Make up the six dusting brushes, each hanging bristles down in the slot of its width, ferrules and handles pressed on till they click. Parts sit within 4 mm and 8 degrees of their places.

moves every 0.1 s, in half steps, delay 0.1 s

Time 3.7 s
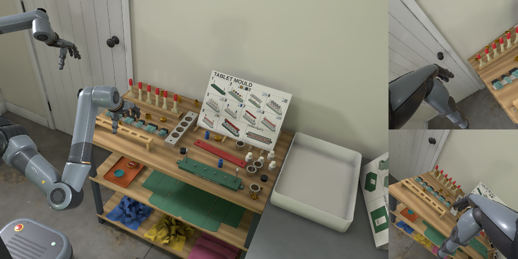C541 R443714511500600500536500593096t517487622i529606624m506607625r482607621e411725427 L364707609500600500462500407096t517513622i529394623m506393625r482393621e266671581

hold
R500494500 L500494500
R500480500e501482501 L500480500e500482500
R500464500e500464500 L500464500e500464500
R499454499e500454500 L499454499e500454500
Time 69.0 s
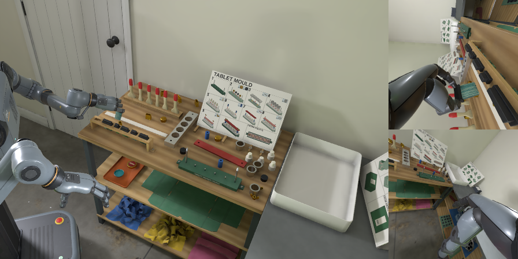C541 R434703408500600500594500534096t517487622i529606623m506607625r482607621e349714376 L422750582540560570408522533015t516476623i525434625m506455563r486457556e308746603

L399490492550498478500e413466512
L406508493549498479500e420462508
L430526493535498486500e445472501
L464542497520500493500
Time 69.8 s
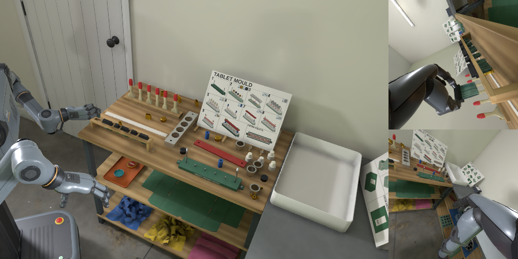C541 R434703408500600500594500534096t517487622i529606623m506607625r482607621e349714376 L396752580546515587413524542015t516476623i525434625m506455563r486457556e285738605

Lt503494499i500506498
hold
L501502501
L501510501500502506500
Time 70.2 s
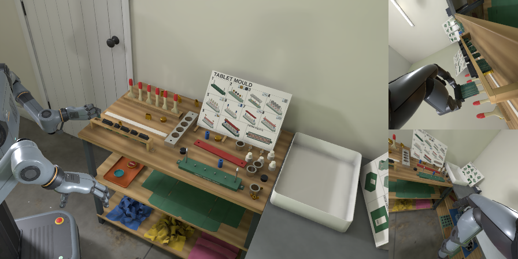C541 R434703407500600500594500534096t517487622i529606623m506607625r482607621e349714376 L396752580546515587413524542016t517476623i525433625m506455563r486457556e285738605

L499516501502502507500
L499516501500502506500
L500514500
L500516500
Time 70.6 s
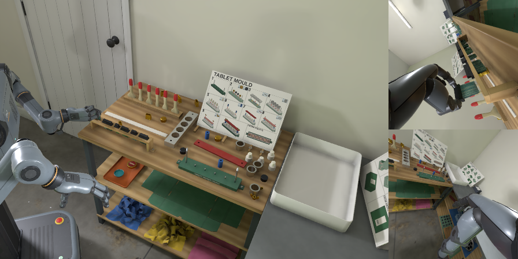C541 R434703407500600500594500534096t517487622i529606623m506607625r482607621e349714376 L396755581547516587412521543016t517476623i525433625m506455563r486457556e285737606

L500518500
L500512500
hold
Lt500493499
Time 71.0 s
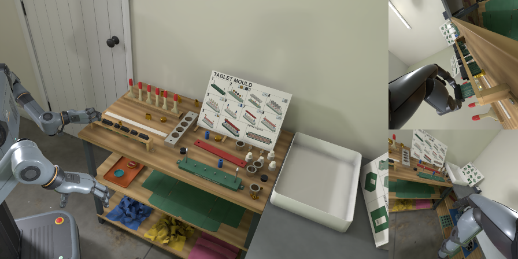C541 R434703407500600500594500534096t517487622i529606623m506607625r482607621e349714376 L396758581547517587412521543016t517476623i525433625m506455563r486457556e285738605

hold
L500502500
L500516500
L500530500
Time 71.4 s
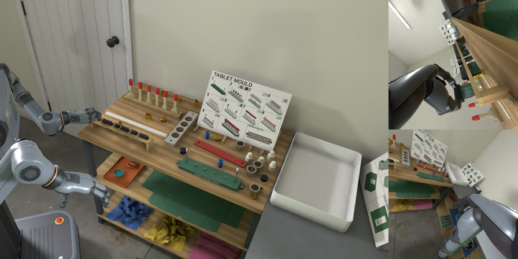C541 R434703408500600500594500534096t517487622i529606623m506607625r482607621e349714376 L396758581547517587412521543016t516476624i525433624m506455563r486457556e285738605

L500534500
L500528500
L499518499
L499510501
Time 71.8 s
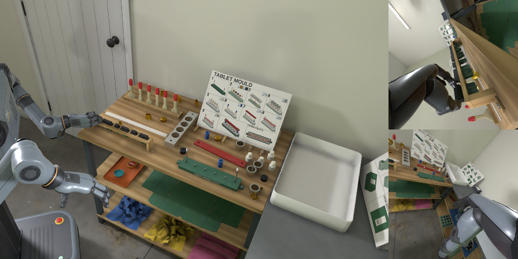C541 R434703408500600500594500534096t517487622i529606623m506607625r482607621e349714376 L396764581547517587412521543016t516476624i525433624m506455563r486457556e285740604

L500506500
L500502500
hold
Lt502491498i499508498
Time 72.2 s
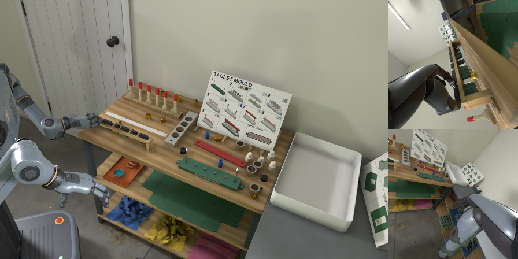C541 R434703407500600500594500534096t517487622i529606623m506607625r482607621e349714376 L396766581547517587412521543016t516476624i525433624m506455563r486457556e285740604

Lt502493499i500506499
Lt501498500i500502500
Lt500501500i500499500
Lt500502500i500499500
Lt500502500i500498500
Lt500503500i500498500
Lt500504500i500496500
Li500496500
hold
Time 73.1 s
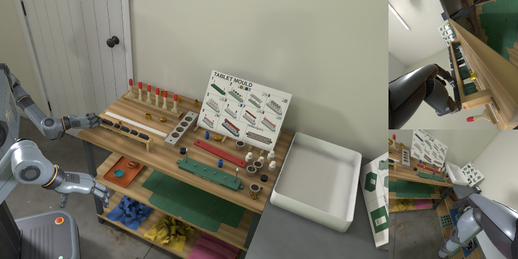C541 R434703407500600500594500534096t517487622i529606623m506607625r482607621e349714376 L396766581547517587412521543021t515480624i526430625m506455563r486457556e285740604

hold
hold
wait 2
L500498500
L501492501
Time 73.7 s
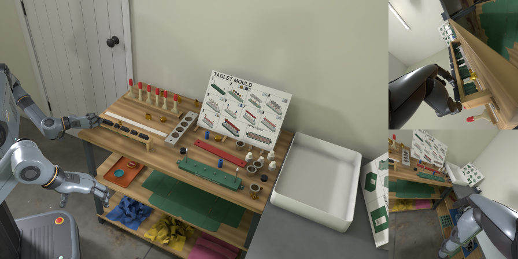C541 R434703408500600500594500534096t517487622i529606623m506607625r482607621e349714376 L396766581547517587412521543024t515482624i526428625m506455563r486457556e285740604

L502468504i500499499
L509450517493496502500
L526452554475490504500t501500500i500501500m500501502r500501502e507478522
L544466592458484508500i500500501m500500506r500501505e514472529
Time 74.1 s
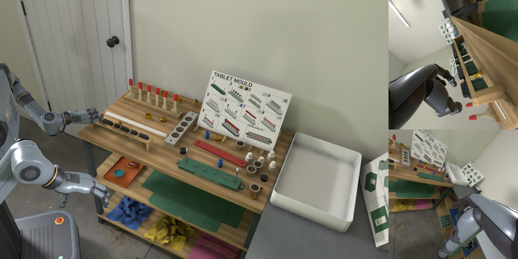C541 R434703407500600500594500534096t517487622i529606623m506607625r482607621e349714376 L398759583545521587411522541025t515482624i526427624m506455563r486457556e285739605

L554480612449482508500t501499500m500500506r500501505e518472528
L553492611449482508500i500499500m500500506r500501505e522476523
L542496590459484506500m500500505r500501505e521482519
L528498561472488504500m500501505r500501504e518486513
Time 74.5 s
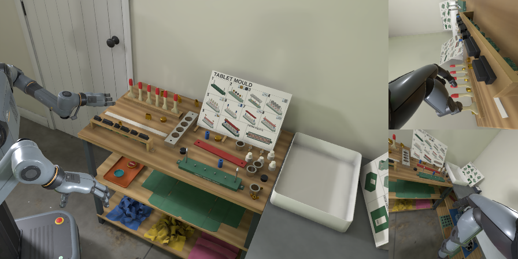C541 R434703408500600500594500534096t517487622i529606623m506607625r482607621e349715376 L407757603534549580406526523024t516482624i526427625m506456570r487458562e289733610

L514498532486494501500r500501503e510494507
hold
L500500500500500500500
hold
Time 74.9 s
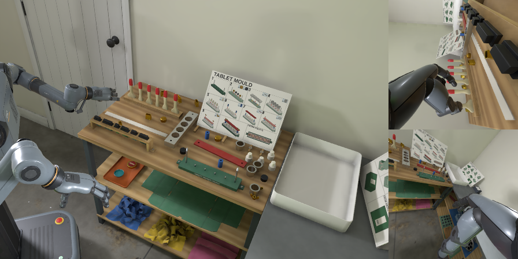C541 R434703408500600500594500534096t517487622i529606623m506607625r482607621e349715376 L411757611529560574405527515024t516482624i526426625m506457575r487460566e291731612

hold
Lt500504501i500494502m500500506
Lt500514501i501484502m500497523
Lt501524500i502474500m500474542
Lt501526497i502475497m500442541
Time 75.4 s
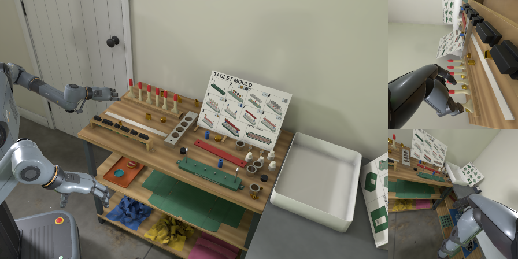C541 R434703408500600500594500534096t517487622i529606623m506607625r482607621e349715376 L411757611529560574405527515038t516490625i527415627m506456591r487460566e291731612

Lt501518497m500441525
Lm500465506
Lm500486499
Lt500501500
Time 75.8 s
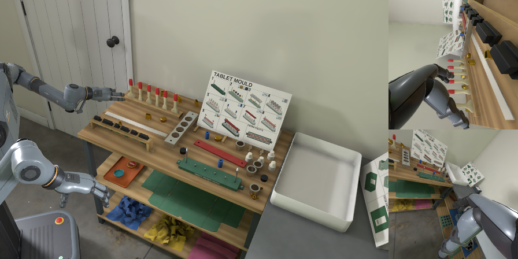C541 R434703408500600500594500534096t517487622i529606623m506607625r482607621e349715376 L411757611529560574405527515096t517512622i529395624m506398625r487460566e291731612

hold
hold
L505478513494498500500t500497501i500503501m500504500
L514458529487496502500t500492502i499509501m500510500
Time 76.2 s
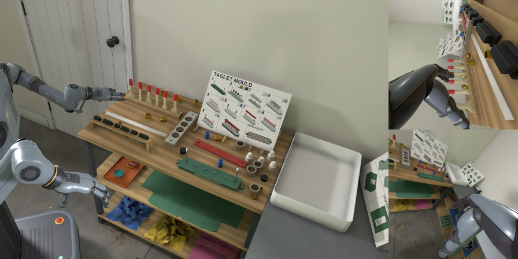C541 R434703408500600500594500534096t517487622i529606623m506607625r482607621e349715376 L411756611529561574405527515096t517513622i529395624m506394624r487460566e291731612

L531454564473490505500t500489502i499512501m500513501
L545460599458484508500t500490501i499511500m500513501
L555462618448480509500t500489500i499510499m500512500
L558464621445480509500t499491500i499510500m500511500
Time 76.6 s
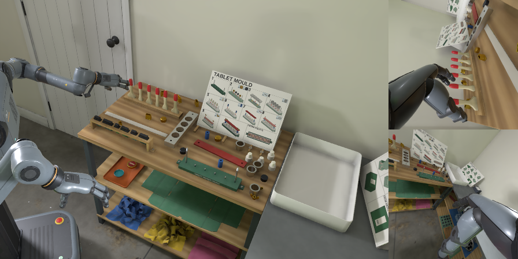C541 R434703407500600500594500534096t517487622i529606623m506607625r482607621e349715376 L419748626520578560403524501076t517501624i528409625m506409625r487460566e297725617

L556462622447480508500t499490500i499511500m500512500
L556462622447480508500t500490500i499512500m500512500
L550476614451482506500t500491500i499511500m500507500
L546490604455484505500t500491500i500505500m500506500
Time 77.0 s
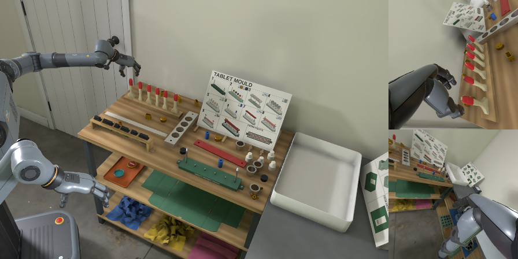C541 R434703408501600500594500534096t517487622i529606623m506607625r482607621e349715376 L431741651506596527403512479049t517489624i526423625m506423625r487460566e314718621

L539526587462486506500t500496500i500501500m500501500
L531570567472490504500t500498499i500503499m500505499
L517610540483492504500t500499500i500502500m500502500
L507624520t500499500i500501500m500501500
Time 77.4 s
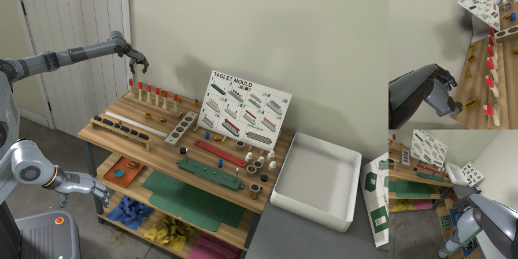C541 R434703408501600500594500534096t517487622i529606623m506607625r482607621e349715376 L439750667501600501405501469038t517483624i526428624m506428624r487460566e336714618

L500614506t500492499i500503500m500503499r500500499
L497588500503500500500t500497500i500501500m500499500r500500501
L497554500t500496500i500502500m500501500r500500501
L497526500t500501500i500498500m500498500
